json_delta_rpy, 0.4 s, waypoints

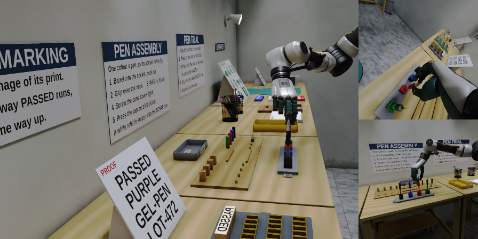R 441 -353 131, 0 0 -100, 69 72 0, 15, tips 15 32 124, 24 62 125, 6 62 125, -10 40 66, -21 39 59. Base. Camera 1478 355 394, -62 -76 -20, -77 64 -5

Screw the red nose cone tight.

{"arm": {"position": {"x": -0.5, "y": -1.1, "z": -0.7}, "rotation": {"roll": 0.1, "pitch": 0.0, "yaw": -0.8}, "grip": 0.07, "thumb": {"thumb_x": 0.0, "thumb_y": 5.0, "thumb_z": 0.0}, "index": {"index_x": 0.0, "index_y": -5.0, "index_z": 0.0}, "middle": {"middle_x": 0.0, "middle_y": -4.0, "middle_z": 0.0}, "ring": {"ring_x": 0.0, "ring_y": 0.0, "ring_z": -0.5}, "little": {"little_x": 0.2, "little_y": 0.0, "little_z": 0.0}}, "base": {"forward": 0.1, "left": 0.0, "turn_left": 0.0}}
